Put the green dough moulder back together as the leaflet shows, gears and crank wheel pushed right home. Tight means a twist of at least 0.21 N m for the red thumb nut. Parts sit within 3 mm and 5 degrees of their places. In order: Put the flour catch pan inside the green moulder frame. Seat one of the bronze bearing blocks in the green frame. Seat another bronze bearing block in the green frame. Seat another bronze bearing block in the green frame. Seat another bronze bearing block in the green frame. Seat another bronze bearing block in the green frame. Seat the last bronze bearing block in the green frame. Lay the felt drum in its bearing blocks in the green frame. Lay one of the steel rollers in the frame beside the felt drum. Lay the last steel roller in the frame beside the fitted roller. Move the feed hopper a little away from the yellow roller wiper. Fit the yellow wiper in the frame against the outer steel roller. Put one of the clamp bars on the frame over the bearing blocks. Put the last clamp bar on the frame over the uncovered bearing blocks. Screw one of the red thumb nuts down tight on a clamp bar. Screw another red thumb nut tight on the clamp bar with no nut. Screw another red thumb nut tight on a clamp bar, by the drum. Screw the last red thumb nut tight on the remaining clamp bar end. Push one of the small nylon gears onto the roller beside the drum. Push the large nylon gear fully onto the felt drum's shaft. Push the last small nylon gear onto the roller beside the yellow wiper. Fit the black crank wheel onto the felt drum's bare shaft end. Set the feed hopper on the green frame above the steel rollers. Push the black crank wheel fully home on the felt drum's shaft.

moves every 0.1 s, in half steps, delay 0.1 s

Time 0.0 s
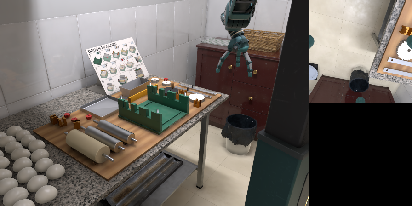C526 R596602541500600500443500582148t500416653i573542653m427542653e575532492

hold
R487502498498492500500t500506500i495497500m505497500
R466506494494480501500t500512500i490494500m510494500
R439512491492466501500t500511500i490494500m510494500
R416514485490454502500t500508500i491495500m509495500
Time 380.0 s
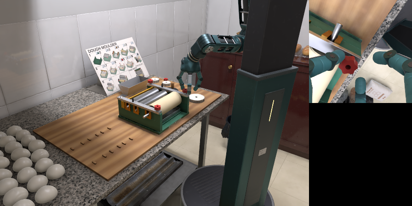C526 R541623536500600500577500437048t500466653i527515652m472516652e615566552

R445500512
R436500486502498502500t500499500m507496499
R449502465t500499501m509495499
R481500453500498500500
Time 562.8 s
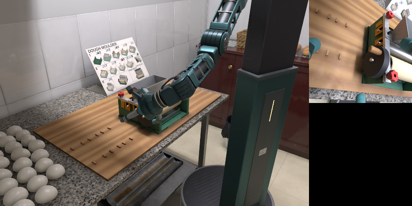C526 R483616466459558571579483559131t500426653i564537653m436537653e555556487

done
